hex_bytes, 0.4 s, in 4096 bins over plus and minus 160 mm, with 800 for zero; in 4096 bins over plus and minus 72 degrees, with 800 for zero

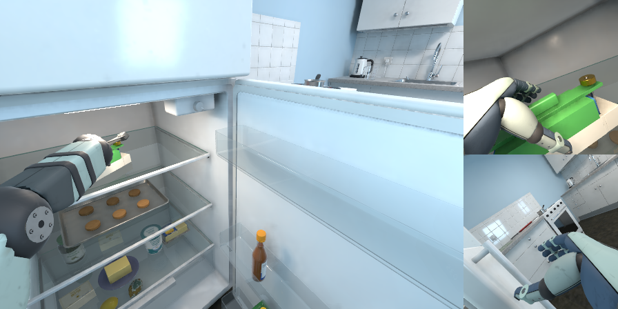R 626 171 20, -90 0 44, 44 0 90, 66, tips 13 0 104, 18 79 105, 4 78 106, -11 79 102. L -433 279 596, -15 77 62, 83 44 -35, 81, tips 13 9 104, 18 -89 104, 4 -89 105, -10 -90 102. Base. Head 0 25. Camera 1133, 0 42 91, 100 0 0

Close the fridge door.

8008008008008008002E18008008008008008008008008008008008008D298C6918B3804862000800800800800800800800800800800800800800800800800800
